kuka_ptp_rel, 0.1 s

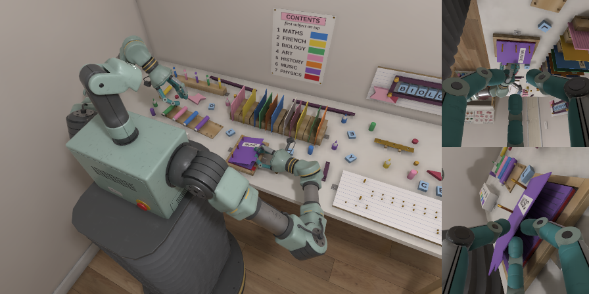R joints 3 51 -17 99 -72 69 -110, 403 -207 56, 22 95 -23, 1 -24 -97, 15, tips 0 -16 147, 13 8 146, -13 8 147. L joints 66 45 -40 131 -115 109 83, 381 107 272, 6 -57 -82, 82 50 -29, 29, tips 0 23 147, 19 -11 147, -20 -11 147. Torso joints 366. Base. Camera -271 -497 996, 52 37 -77, 46 -88 -10

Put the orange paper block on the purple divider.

R: PTP_REL {A1 1.70, A2 3.07, A3 -0.21, A4 2.41, A5 -1.89, A6 -0.70, A7 4.40}
R: GRIP(15.4)
L: GRIP(29.8)
